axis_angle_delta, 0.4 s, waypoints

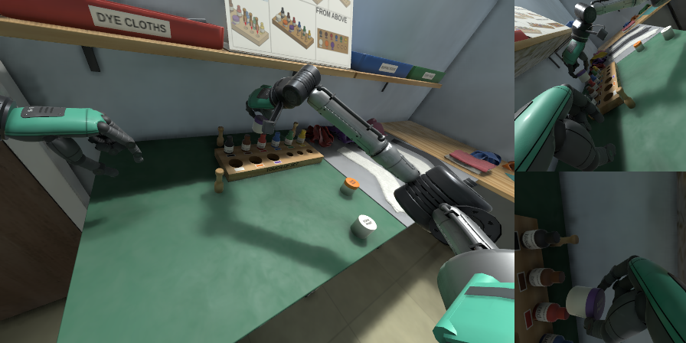R 706 -329 891, 44 -48 -76, 81 57 11, 25, tips 15 20 124, 16 74 125, 6 45 63, -10 42 56, -22 42 51. L 580 34 867, 5 -43 -90, -11 89 -43, 21, tips 15 -22 124, 15 -71 125, 6 -44 75, -10 -40 66, -22 -39 59. Base. Head -28 20. Camera 246 -44 1106, 64 -44 -62, -44 -88 17

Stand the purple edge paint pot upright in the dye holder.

right position: -4.8 -2.7 -1.8; rotation: -0.30 0.55 -0.78 10.5; gripper: 1.0; thumb: 0.1 1.4 -0.2; index: 0.1 -1.2 -0.2; middle: 0.0 0.0 0.0; ring: -0.1 -0.1 0.1; little: 0.1 -0.1 0.1
left position: 0.0 0.0 0.0; rotation: -0.81 0.54 0.24 0.1; gripper: 2.1; thumb: 0.0 -0.1 0.0; index: 0.0 0.0 0.0; middle: 0.0 0.0 0.0; ring: 0.0 0.0 0.0; little: 0.0 0.0 0.0
head: 0.1 0.0
